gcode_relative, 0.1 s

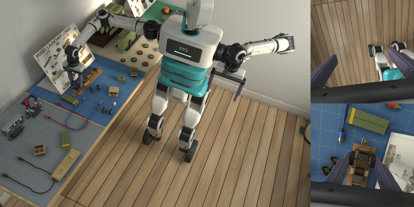R 361 -595 857, 0 0 -100, 5 -100 0, 58. L 339 281 1184, 0 0 -100, 0 -100 0, 128. Base. Camera 1437 310 2191, -64 -22 -74, -41 91 9

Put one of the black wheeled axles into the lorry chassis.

T1 G91 G1 X-0.5 Y-0.5 Z-0.7 A0.1 B-0.1 C-0.2 S48.4
